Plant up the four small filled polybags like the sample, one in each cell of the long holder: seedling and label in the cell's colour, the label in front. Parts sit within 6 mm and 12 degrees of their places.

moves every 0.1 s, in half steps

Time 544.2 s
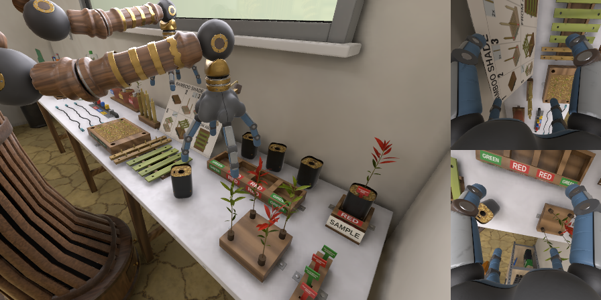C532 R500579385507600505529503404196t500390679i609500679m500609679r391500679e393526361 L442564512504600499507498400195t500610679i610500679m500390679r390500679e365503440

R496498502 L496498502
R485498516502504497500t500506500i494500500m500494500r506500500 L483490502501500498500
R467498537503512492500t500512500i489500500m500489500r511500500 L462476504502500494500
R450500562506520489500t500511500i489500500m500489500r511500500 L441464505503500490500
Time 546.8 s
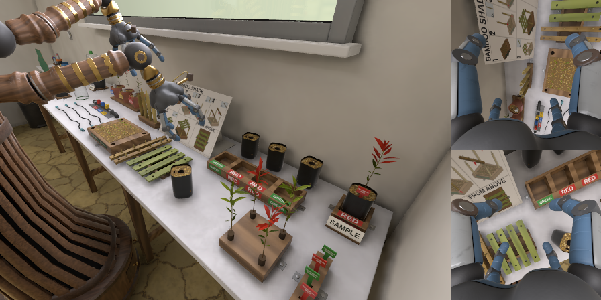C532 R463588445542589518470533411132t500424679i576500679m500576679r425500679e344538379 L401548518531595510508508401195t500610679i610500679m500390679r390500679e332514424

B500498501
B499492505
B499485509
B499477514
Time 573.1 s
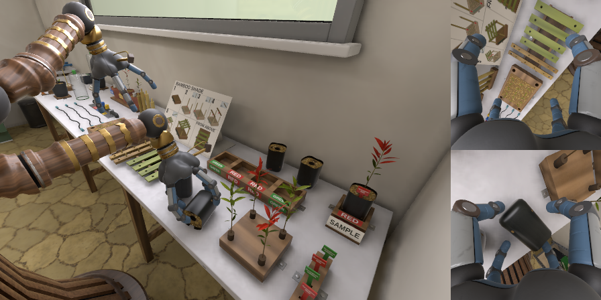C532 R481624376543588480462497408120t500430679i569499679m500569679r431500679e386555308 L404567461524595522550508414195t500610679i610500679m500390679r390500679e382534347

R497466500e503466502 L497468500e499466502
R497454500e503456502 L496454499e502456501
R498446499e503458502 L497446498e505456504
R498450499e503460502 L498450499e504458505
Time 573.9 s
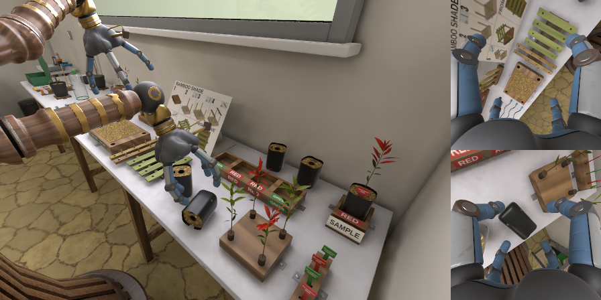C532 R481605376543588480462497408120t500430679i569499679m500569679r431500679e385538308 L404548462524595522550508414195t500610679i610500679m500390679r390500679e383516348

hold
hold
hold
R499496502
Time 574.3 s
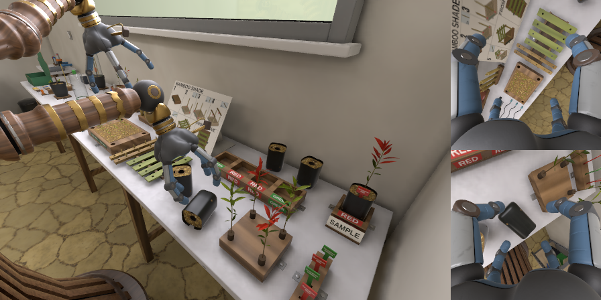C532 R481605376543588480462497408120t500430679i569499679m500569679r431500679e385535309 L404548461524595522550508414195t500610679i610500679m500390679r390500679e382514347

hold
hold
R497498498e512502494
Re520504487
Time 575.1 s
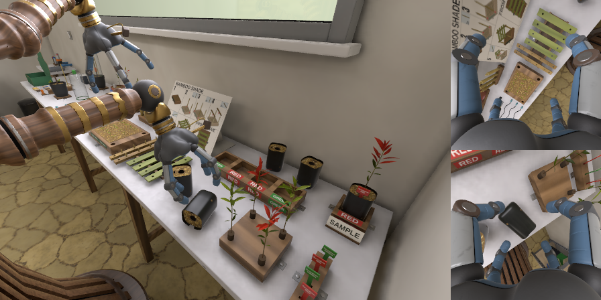C532 R481605376543588480462497408120t500430679i569499679m500569679r431500679e390536305 L404548461524595522550508414195t500610679i610500679m500390679r390500679e382514347

hold
Ri501501500r499500500e520504493
R498496499499496502500t500494500i507501500m500506500r494500500
R496494499495486504500
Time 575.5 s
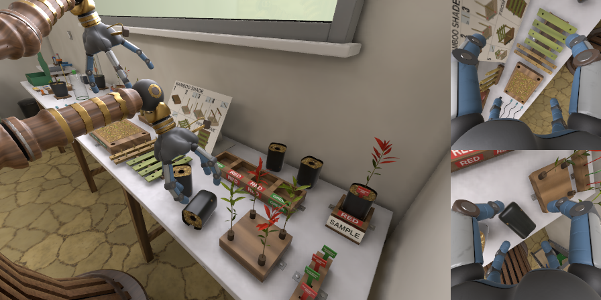C532 R481604376543588480465496407125t500427679i572500679m500572679r428500679e393537303 L404548461524595522550508414195t500610679i610500679m500390679r390500679e382514347

R495492496492478507500r495500500
R494490498491470508500
R493488500490466510500
R494488498490466510500
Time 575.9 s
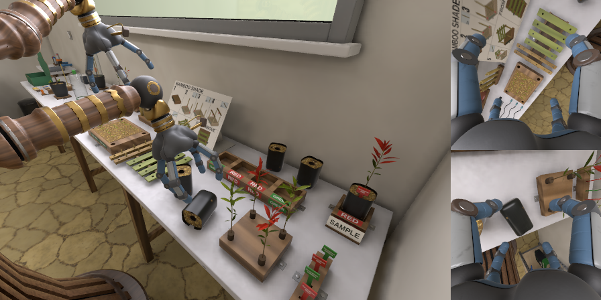C532 R480602376541590484487488402131t500424679i575500679m500575679r425500679e392537301 L404548461524595522550508414195t500610679i610500679m500390679r390500679e382514347

R494488498491466508500
R494488498491466508500
R494490498490466507500
R494490498490466507500
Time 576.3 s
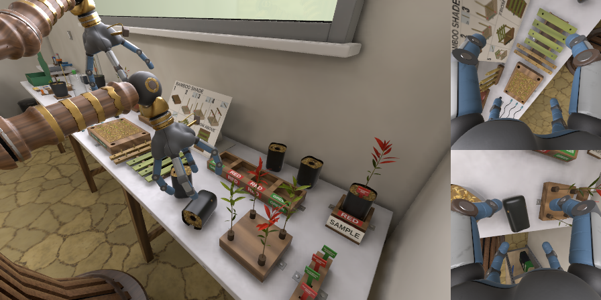C532 R479601376539591488515480403131t500424679i575500679m500575679r425500679e391536299 L404548461524595522550508414195t500610679i610500679m500390679r390500679e382514347

R494488498491466508500
R494488498492466507500
R494490498491466506500
R492490497491466506500
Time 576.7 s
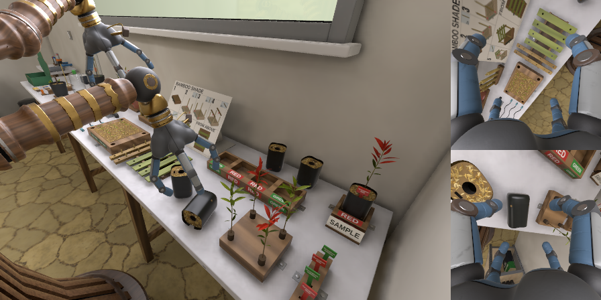C532 R478598375537592492541476412131t500424679i575500679m500575679r425500679e390536297 L404548461524595522550508414195t500610679i610500679m500390679r390500679e382514347

R492490497492466507500
R494490498492466507500
R494488498492466504500
R492490497492466504500
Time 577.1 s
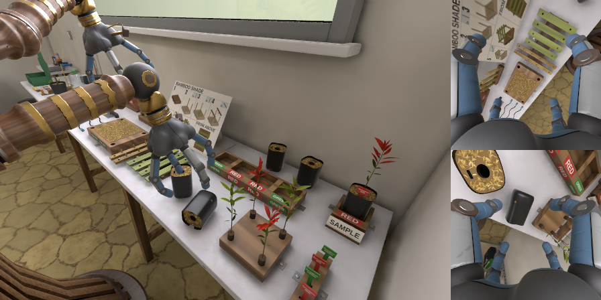C532 R477596375535594495563473428131t500424679i575500679m500575679r425500679e390536295 L404548461524595522550508414195t500610679i610500679m500390679r390500679e382514347

R492490497494466505500
R492490497492464504500
R491490496493464502500
R492490497493466502500
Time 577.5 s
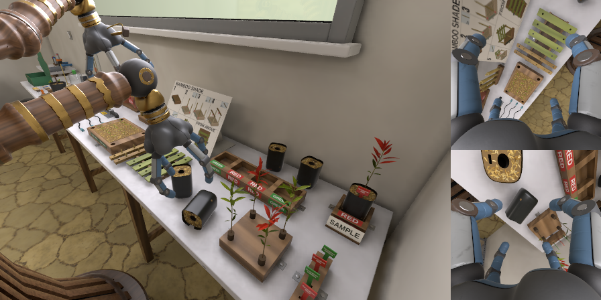C532 R475594374533594500581471449131t500424679i575500679m500575679r425500679e389535292 L404548461524595522550508414195t500610679i610500679m500390679r390500679e382514347

R492490497493466502500
R491492496493464502500
R491492496493464502500
R491492496495464504500
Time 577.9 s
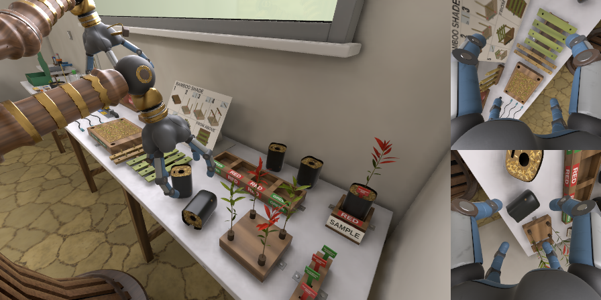C532 R474593374531595504592471475131t500424679i575500679m500575679r425500679e389535290 L404548461524595522550508414195t500610679i610500679m500390679r390500679e382514347

R492492494494466501500
R489492494496464499500
R490492493494464501500
R490494493494464501500
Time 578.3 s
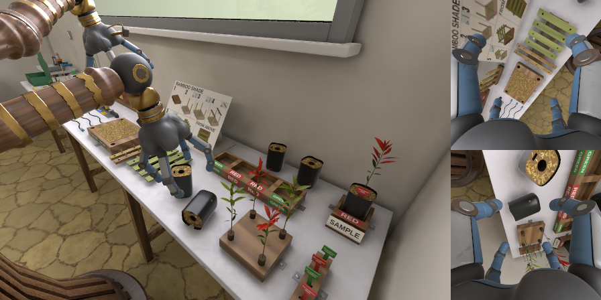C532 R472591373528596508596471503131t500424679i575500679m500575679r425500679e388534286 L404547461524595522550508414195t500610679i610500679m500390679r390500679e382514347

R490496493496466499500
R490496493496464499500
R492498491497464498500
R492500491497464498500
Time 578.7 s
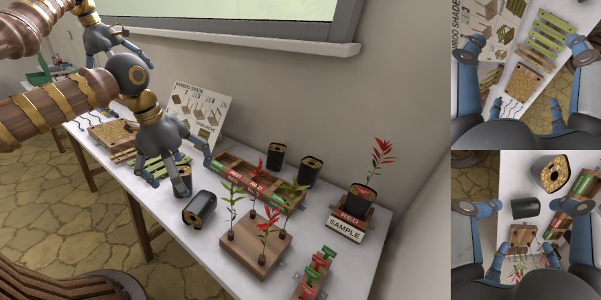C532 R470591371527596513591471530131t500424679i575500679m500575679r425500679e387533282 L404548461524595522550508414195t500610679i610500679m500390679r390500679e382514347

R493502490495464496500
R493502490495464496500
R493504492497464498500
R494506491497466498500
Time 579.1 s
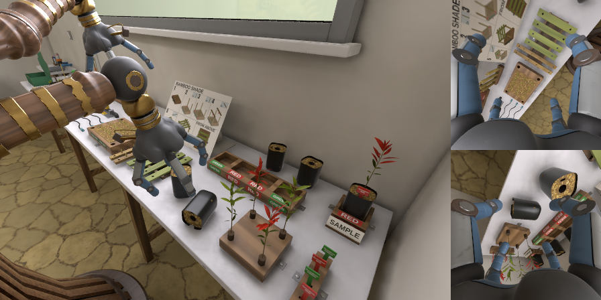C532 R469592370525595517578470555131t500424679i575500679m500575679r425500679e387532277 L404548461524595522550508414195t500610679i610500679m500390679r390500679e382514347

R494506491498466496500
R497504490498464493500
R497506490498464493500
R496508492496464495500
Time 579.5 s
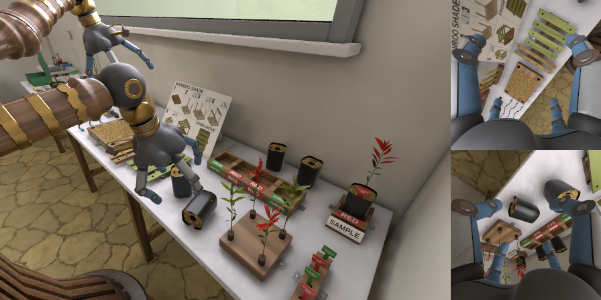C532 R469594368523595521559469574131t500424679i575500679m500575679r425500679e388530272 L404547461524595522550508414195t500610679i610500679m500390679r390500679e382514347

R499508492498464493500
R499506492498464493500
R499506492498466493500
R500506493499466492500
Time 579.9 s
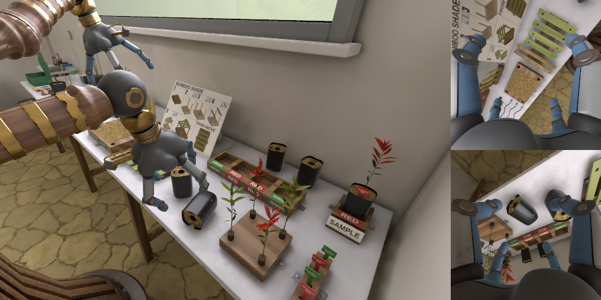C532 R470596366522594526535468588131t500424679i576500679m500575679r425500679e389529267 L404548461524595522550508414195t500610679i610500679m500390679r390500679e382514347

R499506492499464492500
R500506493499464492500
R502506494499466492500
R500506493500466490500
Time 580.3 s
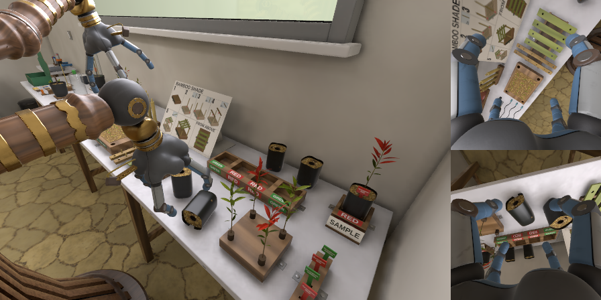C532 R470597365520593531507467594131t500424679i576500679m500575679r425500679e392528262 L404547461524595522550508414195t500610679i610500679m500390679r390500679e382514347

R500506493500466490500
R502506494500466490500
R502506494498466489500
R503508492500466487500e527490471
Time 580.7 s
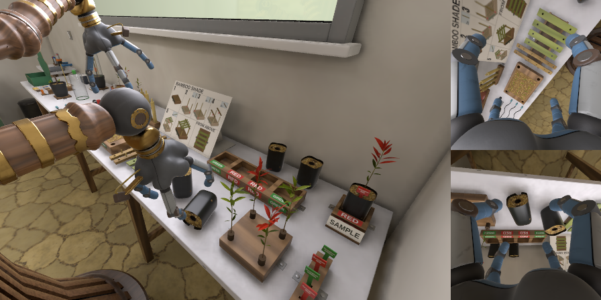C532 R471599364519592535480469593131t500424679i576500679m500575679r425500679e396526256 L404548461524595522550508414195t500610679i610500679m500390679r390500679e382514347

R512512491501470488500
R523518490502478491500
R525526494502488494500
R519530505501496496500
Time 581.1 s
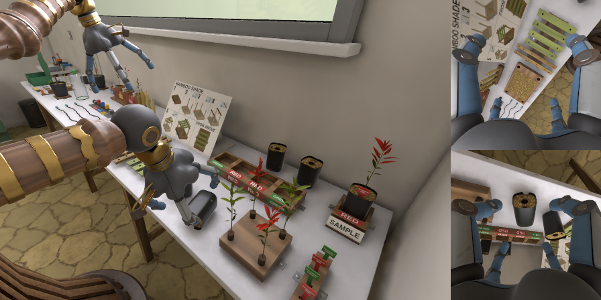C532 R476604362518590539465469588131t500424679i575500679m500575679r425500679e401525253 L404547461524595522550508414195t500610679i610500679m500390679r390500679e382514347

R510522507
R502508504501500498500 L494500501
hold
hold
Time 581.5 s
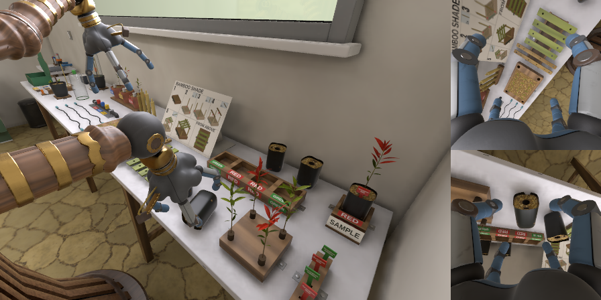C532 R477606363519590539464469588131t500424679i576500679m500575679r425500679e402526254 L404548461524595522550508414195t500610679i610500679m500390679r390500679e382514347

R499502502
R505522514
R508544526
R511556531500502500500
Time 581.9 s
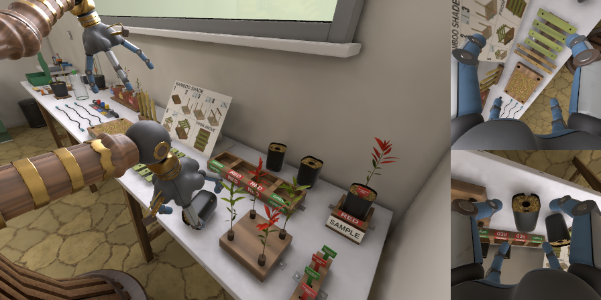C532 R479613367519590540464469588131t500424679i576500679m500575679r425500679e403528257 L404548461524594522550508414195t500610679i610500679m500390679r390500679e382514347

R511558531
R509554527
R507546520
R505534514
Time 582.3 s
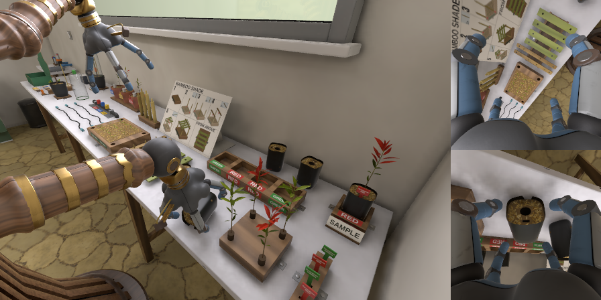C532 R482625373519590539465469588131t500424679i576500679m500575679r425500679e406531266 L404548461524595522550508414195t500610679i610500679m500390679r390500679e382514347

R504524511
R501512506
hold
R497498500
hold
Rt500503500i498500500m500497500r503500500
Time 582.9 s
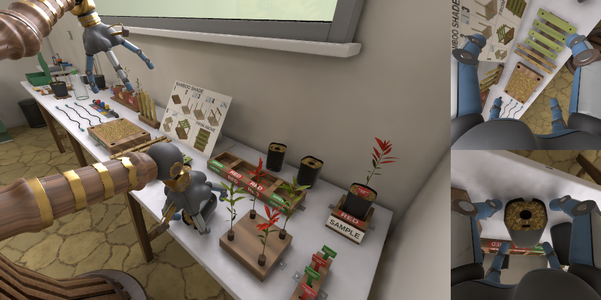C532 R482627374519590539465469588131t500424679i576500679m500575679r425500679e407532268 L404548461524595522550508414195t500610679i610500679m500390679r390500679e382514347

Rt500508500i492500500m500492500r509500500
Rt500512500i489500500m500488500r512500500
Rt500512500i488500500m500488500r512500500
Rt500512500i488500500m500488500r512500500
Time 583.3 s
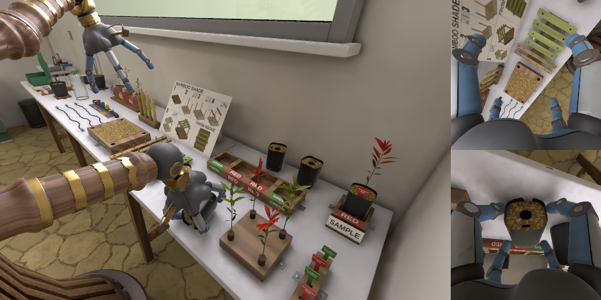C532 R482627374519590539465469588109t500436679i566500679m500564679r435500679e407532268 L404548461524595522550508414195t500610679i610500679m500390679r390500679e382514347

Rt500512500i488500500m500488500r512500500
Rt500499500i500499500m500488500r512500500
Rt500502499i498498499m500499500r501500500
Rt500507498i490498497m500494498r506501498
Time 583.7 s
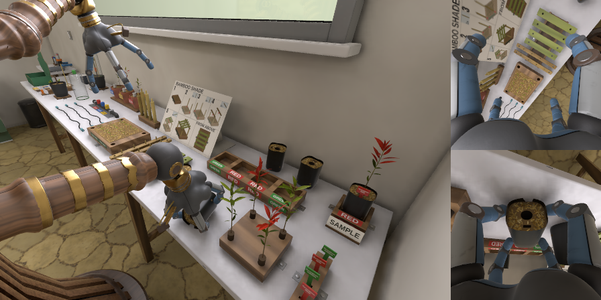C532 R482627374519590540465469588097t500439679i562501680m500556680r444499679e407532268 L404548461524595522550508414195t500610679i610500679m500390679r390500679e382514347

Rt500514497i482500496m499488496r511502496
Rt500515496i479499495m499482495r517501495
Rt500513497
Ri483496496
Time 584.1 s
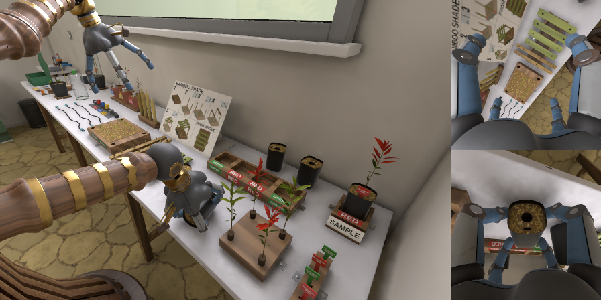C532 R482627374519590539465469588087t500446678i555503678m501552678r448498677e407532268 L404548461524595522550508414195t500610679i610500679m500390679r390500679e382514347

Ri486496497m499487497r512502497
Rm498489497r511503497
hold
hold
R497484500
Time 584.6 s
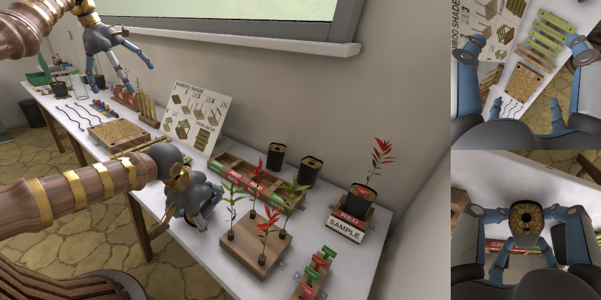C532 R482627374519590539465469588081t500448678i552502678m501549677r451499677e407532268 L404548461524595522550508414195t500610679i610500679m500390679r390500679e382514347

R497468500
R497462500499496494500
R497462498499490492500
R496474499498482486500
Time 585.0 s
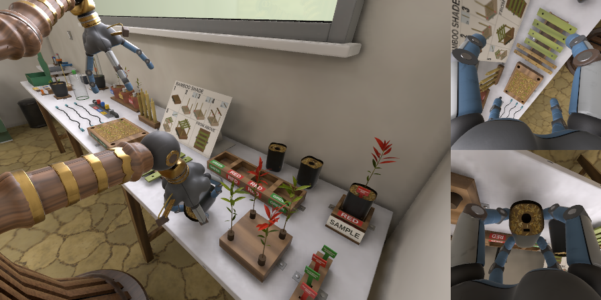C532 R482619374521589540459471587080t500449678i551502678m501548677r452499677e406531265 L404548461524595522550508414195t500610679i610500679m500390679r390500679e382514347

R497486500497474478500i490496498m497491498
R497492500497472475500
R497494500497472475500
R497494500497472475500
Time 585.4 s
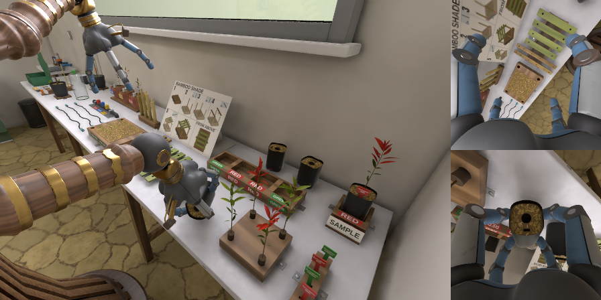C532 R483618374529586542437483576080t500449678i551501678m501548677r452499677e408529260 L404548461524595522550508414195t500610679i610500679m500390679r390500679e382514347

R498492499494474475500
R498492499494474475500
R497494500495474474500
R498494499495474474500
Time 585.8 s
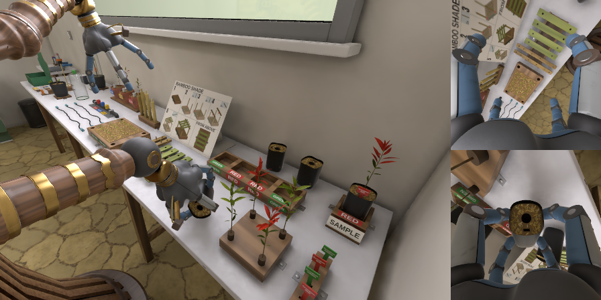C532 R483617374536582545422501562080t500449678i551501678m501548677r452499677e410527256 L404548461524595522550508414195t500610679i610500679m500390679r390500679e382514347

R498494499492476474500i490495497m496492497
R500494500492476474500
R499494502492476474500
R497494500489476474500
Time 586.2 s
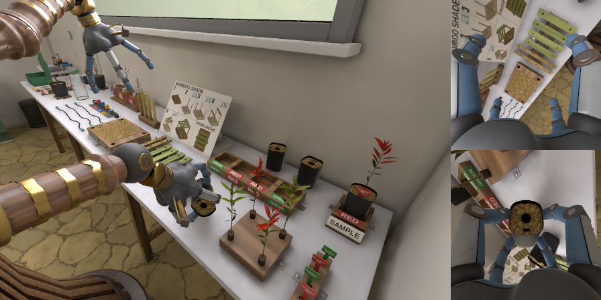C532 R484616374543577547413520546080t500449678i551501678m500548677r452499677e412526253 L404548461524595522550508414195t500610679i610500679m500390679r390500679e382514347

R497494500489476474500
R500494500491476473500
R500494500489478472500
R500494500488478473500
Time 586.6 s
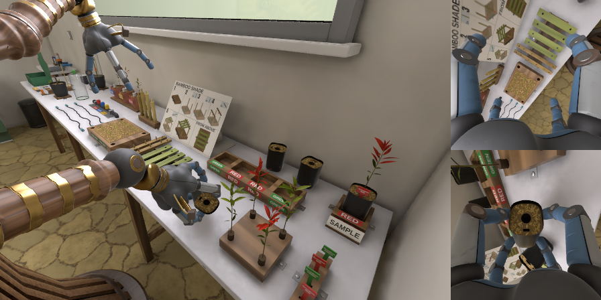C532 R484615375550571549413542527080t500449678i551501678m500548677r452499677e413525251 L404548461524595522550508414195t500610679i610500679m500390679r390500679e382514347

R500494500487478475500
R500496500485480473500
R499496502485480473500
R500494503485480473500
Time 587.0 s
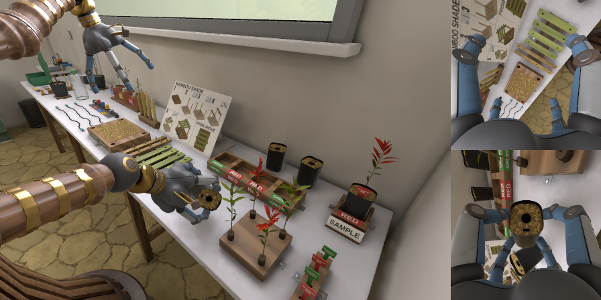C532 R485614375555567550421560507080t500449678i551501678m500548677r452499677e414524251 L404548461524595522550508414195t500610679i610500679m500390679r390500679e382514347

R500494503485480473500m495492497r508501498
R502496501483480472500
R500496500482480474500
R502496501482482474500
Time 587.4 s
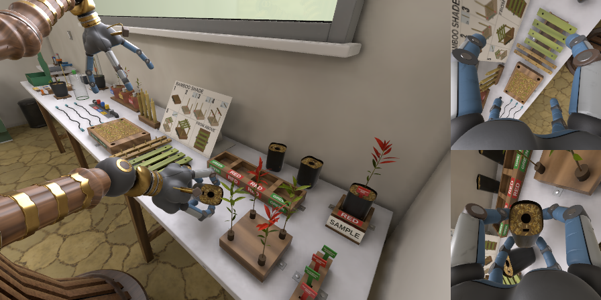C532 R486614375561562550435575487079t500449678i551501677m499547677r452498677e415525251 L404548461524595522550508414195t500610679i610500679m500390679r390500679e382514347

R502496501482482474500
R500496503482482474500
R500498503479484474500i491494498m496493498r509502498
R500498503479484474500
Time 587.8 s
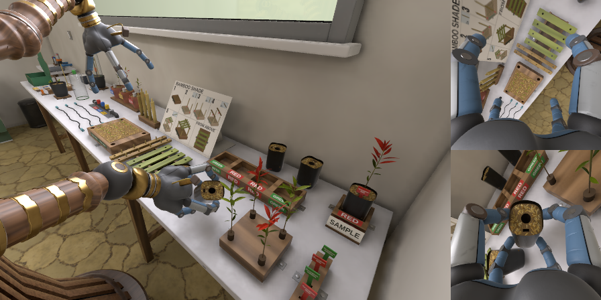C532 R487613376566557550454582467079t500449678i550501677m499547677r452498677e416525252 L404548461524595522550508414195t500610679i610500679m500390679r390500679e382514347

R500496503478484476500
R500498503478484476500
R502498504477486475500
R502498504477486475500
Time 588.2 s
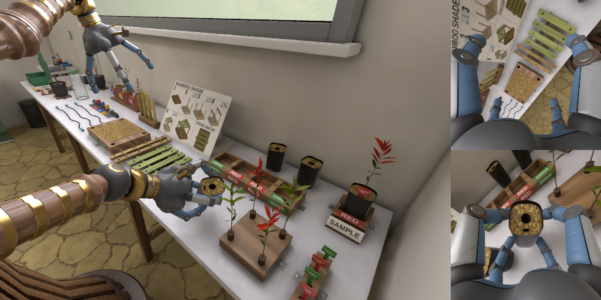C532 R488613377570552548474582449079t500449678i550501677m499548677r452498677e419526253 L404548461524595522550508414195t500610679i610500679m500390679r390500679e382514347

R500498503477486475500
R500500503475486476500
R499500504475486476500
R500500503475486476500
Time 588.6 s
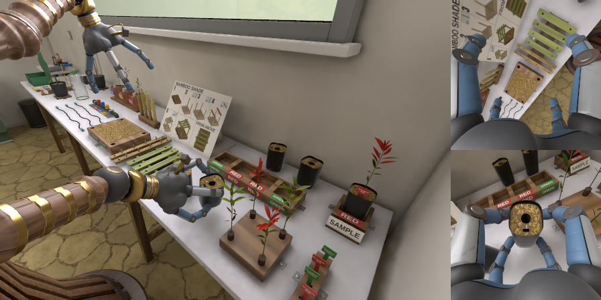C532 R489613377574548547496573432079t500449678i550501677m499548677r452498677e421527256 L404548461524595522550508414195t500610679i610500679m500390679r390500679e382514347

R499502504476488479500
R503508510475494486500
R505516514479498494500
R504522508488500499500i492493497m497493498r509503497
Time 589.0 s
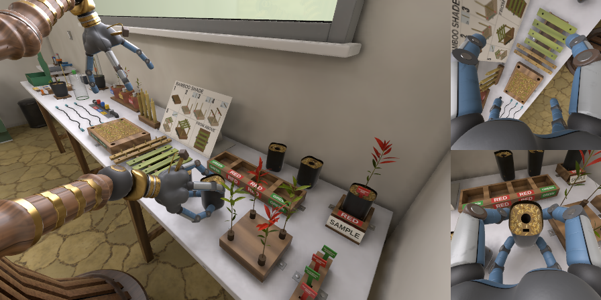C532 R491616379576549542505561421079t500449678i550501677m499548677r452498677e422529260 L404548461524595522550508414195t500610679i610500679m500390679r390500679e382514347

R500520503
R497512498
R496502499500500500500
hold
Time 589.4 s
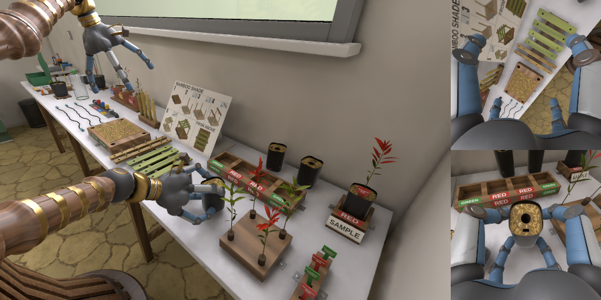C532 R491619379576549542505560420079t500449678i550500677m499547677r452498677e422530262 L404548461524595522550508414195t500610679i610500679m500390679r390500679e382514347

hold
hold
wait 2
R500496500
hold
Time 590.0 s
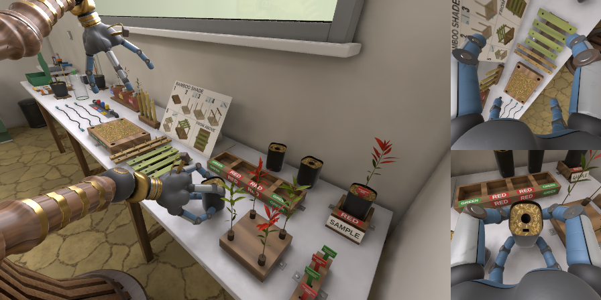C532 R491619379576549542505560420079t500449678i550500677m499547677r452499677e422530262 L404548461524595522550508414195t500610679i610500679m500390679r390500679e382514347

R497498500
hold
hold
R498500499
R497504498499500502500
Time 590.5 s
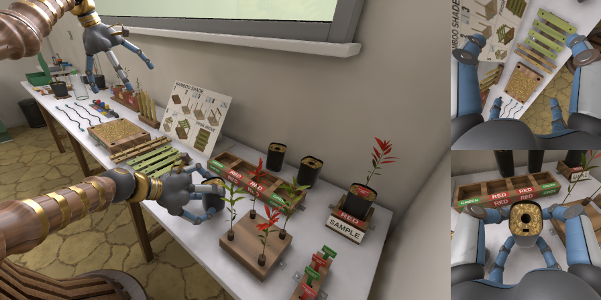C532 R491619379576549542505560420079t500449678i550500677m499547677r452499677e422530262 L404548461524595522550508414195t500610679i610500679m500390679r390500679e382514347

R494506498498498503500t500508497i492493498
R494508498496498505500
R495508496
R497508498499500502500
